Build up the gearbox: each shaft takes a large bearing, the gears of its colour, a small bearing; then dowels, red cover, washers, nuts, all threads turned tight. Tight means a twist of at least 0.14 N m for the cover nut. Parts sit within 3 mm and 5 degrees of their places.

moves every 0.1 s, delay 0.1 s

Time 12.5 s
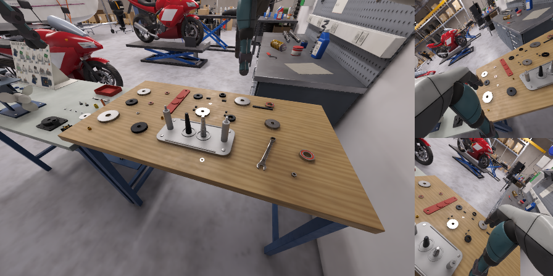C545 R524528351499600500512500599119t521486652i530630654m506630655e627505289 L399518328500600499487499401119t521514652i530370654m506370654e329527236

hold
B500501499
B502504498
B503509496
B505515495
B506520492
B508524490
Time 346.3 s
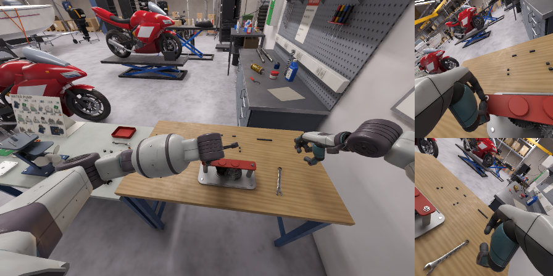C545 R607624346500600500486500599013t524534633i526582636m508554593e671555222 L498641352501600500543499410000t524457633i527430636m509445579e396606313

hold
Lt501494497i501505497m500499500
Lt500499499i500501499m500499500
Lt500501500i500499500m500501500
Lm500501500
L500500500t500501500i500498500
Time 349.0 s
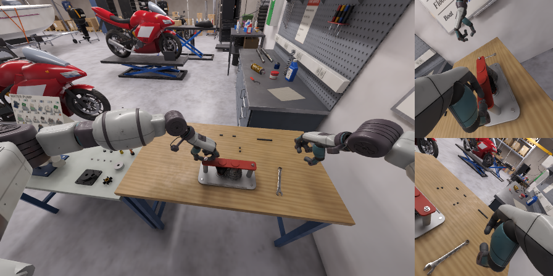C545 R607624345500600500486500599013t524534633i526582636m508554593e671555222 L499642352499600501400499500005t524460633i526423635m509446592e370572312

L501500499499547500500
L501500499499552501500
L502500499499555501500
L502500499499552502500
L501499499499534502500
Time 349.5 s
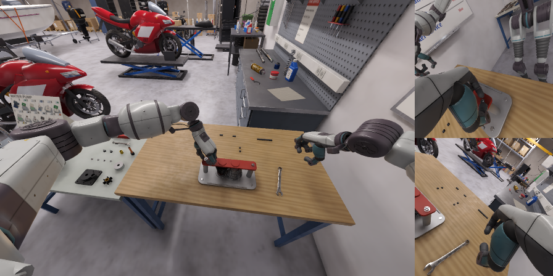C545 R607624345500600500486500599013t524534633i526582636m508554593e672555222 L499642351501600501432500573005t524460633i526423635m509446592e387576323

hold
hold
hold
hold
hold
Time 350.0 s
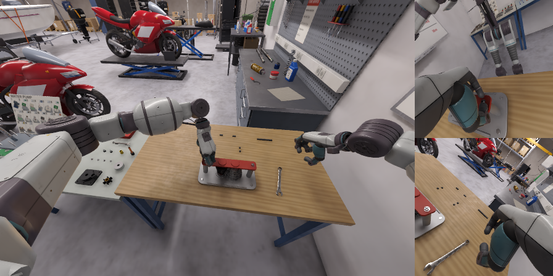C545 R607624345500600500486500599013t524534633i526582636m508554593e672555222 L500641351500600500457500590005t524460633i526423635m509446592e395577327

hold
L501501500
hold
hold
hold
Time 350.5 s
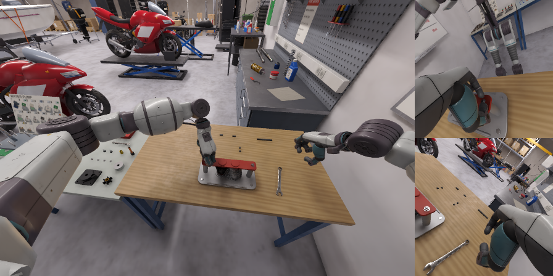C545 R607624345500600500486500599013t524534633i526582636m508554593e671555222 L500642351499600500457500590005t524460633i526423635m509446592e395577327

hold
Lt500498500i500502500
Lt500496500i500505500
Lt500496500
Lt500496500i501505500
Lt500502500i501505500
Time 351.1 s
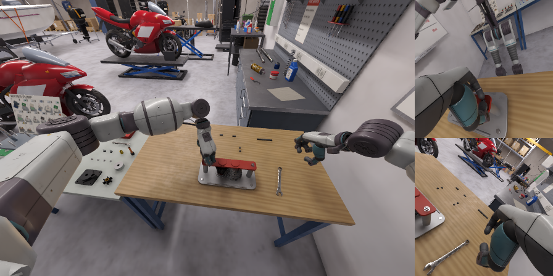C545 R607624345500600500486500599013t524534633i526582636m508554593e671555222 L500642351499600500457500590000t524457633i527428635m509446592e395577327

Li500502500
Lt500498499i500503498m500500499
Lt501494497i501505496m500500496
Lt501491497i501507496
L500500501t501494498i501505497m500500496
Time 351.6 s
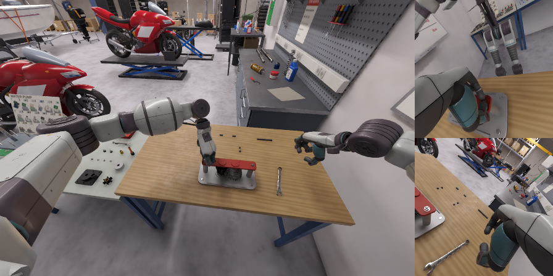C545 R607624345500600500486500599013t524534633i526582636m508554593e671555222 L500642351499600500457500590000t524457633i527429636m509446590e395577327

L500500501500495500500t501497499i501503498m500500496
L500500501500476500500m500500496e479499489
L500500502500457499500i501504498m500500496
L499500502500447499500t500496498i501505498m500500496e454497471
L498500501500446498500t500495498i501506497m500500496
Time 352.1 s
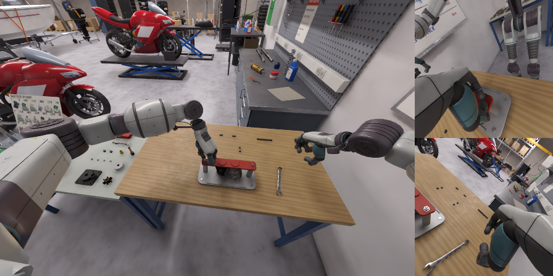C545 R607624345500600500486500599013t524534633i526582636m508554593e671555222 L500642352499600500426499567000t525457633i528429635m509446584e388576323

L498500501501451498500t500494497
L499500501501455498500t501493497i501508496m500499498
L499500500500459499500t501493497m500499498
L499500500500461498500m500499498
L499500500501462498500
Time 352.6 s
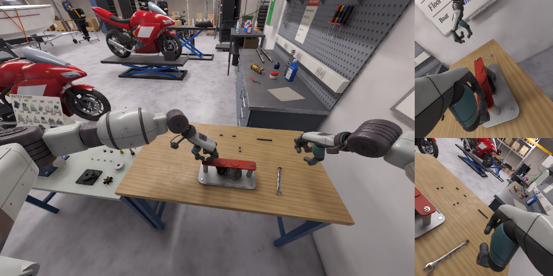C545 R607624346500600500486500599013t524534633i526582636m508554593e671555222 L499642353499600499401499487000t524457633i527429636m509445579e370575311

L499501500501462499500
L500501500500461500500
L500501500500461500500
L500501500501459500500
L500501499501455500500
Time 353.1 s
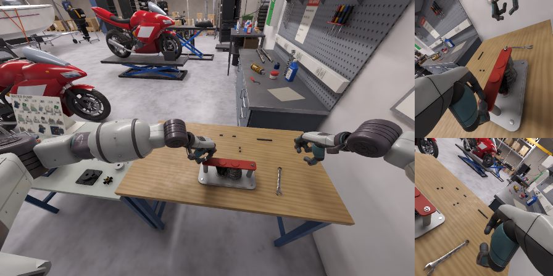C545 R607624346500600500486500599013t524534633i526582636m508554593e672555222 L499642353500600499425499433000t524457633i527430636m509444578e368580307

L500501499501450500500
L500501499501446500500e539536515
L501501499501444501500
L501501499500443502500e560538522
L501501500500447502500
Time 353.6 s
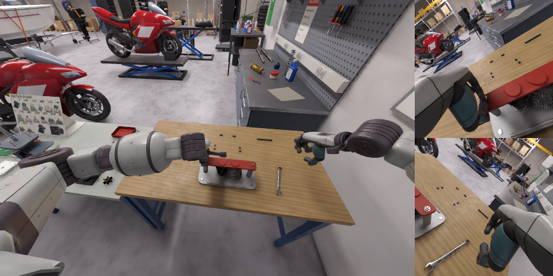C545 R607624345500600500486500599013t524534633i526582636m508554593e672555222 L498641352502600499505499400000t524457633i527430636m509444578e381595310

L502501500500466502500
hold
hold
L501501501500500502500
L501501501
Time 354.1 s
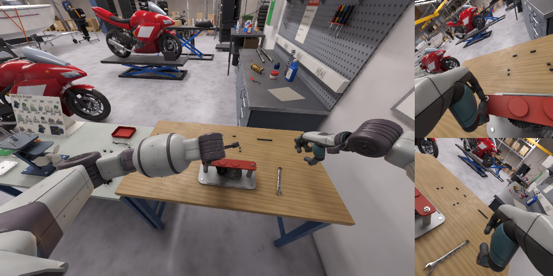C545 R607624345500600500486500599013t524534633i526582636m508554593e672555222 L498641352501600500543500410000t523458633i527430635m509444578e397605314

Li501506496
Lt501496498i501503498
Lt501500500i501500500
Lt500501500i500499500
Lt500501500
Lt500501500i499498500
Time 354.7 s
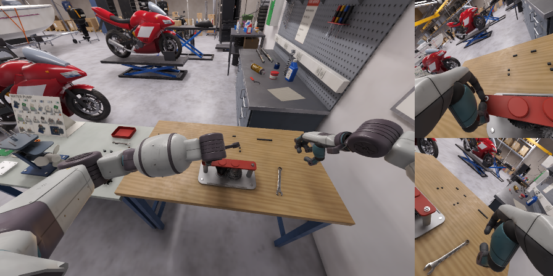C545 R607624345500600500486500599013t524534633i526582636m508554593e672555222 L498641352500600500543500410001t523458633i528430635m509444578e397605315

Lt500502500i499498500
Lt500505500i499496500
Li500497500
Lt501501500i500496500m500501506
Lt501498500m500502509
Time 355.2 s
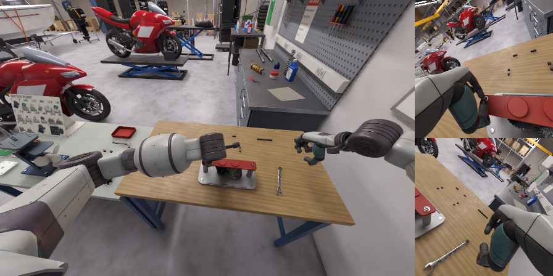C545 R607624345500600500486500599013t524534633i526582636m508554593e672555222 L498641352500600500543500410008t523463633i527425635m509445579e397605314

L500500500500513500500m500502509e484489498
L500500501500535500500m499500508
L499499502500551500500e444464486
L499499501500557499500m500499503
L500499501500556498500m500499502e448462480
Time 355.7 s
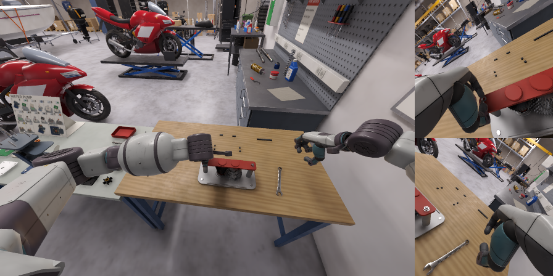C545 R607624345500600500486500599013t524534633i526582636m508554593e671555222 L499642352498600500496500400006t524461633i527423636m508446591e386598312

L501499501500554498500
L501498501499550498500
L501500501499546498500
L500499501499542498500e487473500
L500499501499539498500
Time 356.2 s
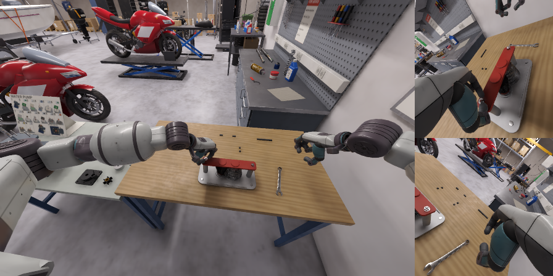C545 R607624346500600500486500599013t524534633i526582636m508554593e671555222 L499642352498600501421499439006t524461633i527423636m508445593e369582307

L501498501499538498500e500476510
L501499501499537498500
L501499501499537499500
L501500500499539500500
L502499500499540500500e523509517
